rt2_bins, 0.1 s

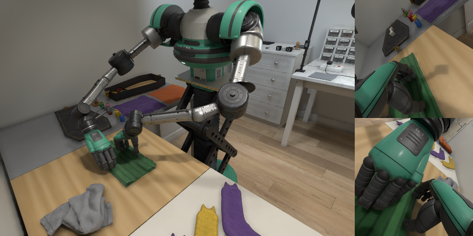R 549 -42 785, 0 2 -100, 3 100 2, 60, tips 15 9 124, 21 84 125, 4 84 125, -13 85 121, -27 84 111. L 446 -33 785, -1 -2 -100, 0 100 -2, 59, tips 15 -10 125, 21 -84 125, 4 -85 125, -13 -85 122, -27 -84 111. Base. Camera 772 616 1330, -59 -63 -50, -71 70 -5

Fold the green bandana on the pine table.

0 128 128 126 128 128 128 96 128 128 128 128 128 128 128 128 128 128 128 128 128 128 128 128 127 126 128 128 128 97 128 128 128 128 128 128 128 128 128 128 128 128 128 128 128 128 128 128
